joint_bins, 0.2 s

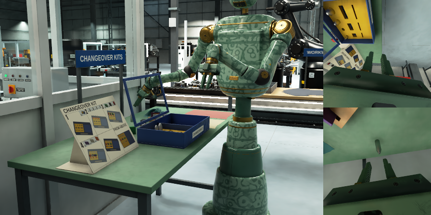R joints -14 33 25 84 28 -71 73, 285 -663 124, 22 -54 -81, 93 37 1, 34. L joints 34 -4 -48 102 54 -139 100, 444 -16 308, 46 -1 -89, 3 100 1, 23. Torso joints 539. Base. Camera 1948 898 504, -77 -62 -17, -63 78 -1

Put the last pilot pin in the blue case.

148 133 114 95 116 147 127 80 128 128 128 128 128 128 128 53 128 128 128 128
